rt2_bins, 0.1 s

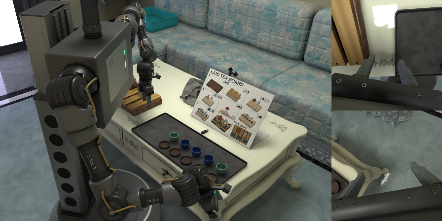R 558 -188 548, 47 14 -87, 13 -99 -9, 110. L 101 476 571, 0 1 -100, 60 -80 -1, 56. Base. Camera 522 -1007 1505, -17 82 -54, 98 21 0

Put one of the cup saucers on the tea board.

0 128 128 128 128 128 128 0 138 113 124 127 128 124 122 128 128 128
